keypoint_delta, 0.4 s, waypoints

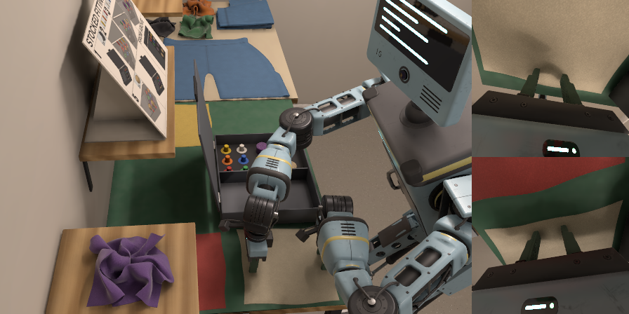R 82 1110 798, -4 100 0, -9 0 100, 42. L 282 1110 811, -1 100 0, -10 0 100, 42. Base. Camera 1126, 2 67 74, 100 -3 0

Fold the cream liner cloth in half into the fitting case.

R500504500500501500500501500 L501505500498501500498501500 B500500500
